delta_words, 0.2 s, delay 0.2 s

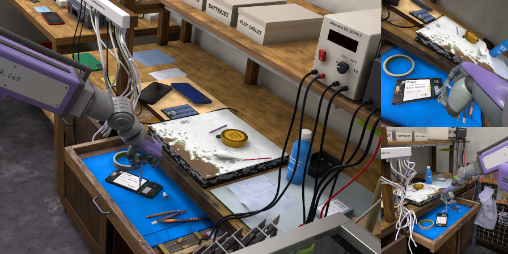R -53 841 1277, -17 98 9, 88 11 47, 0, tips 18 39 103, 20 56 103, 7 33 70, -8 29 64, -17 31 56. Camera 934, 5 48 88, 99 -10 0

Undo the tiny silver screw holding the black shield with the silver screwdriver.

R down 2 cw 2t503519485i503485489m500500500r500500499l501500500
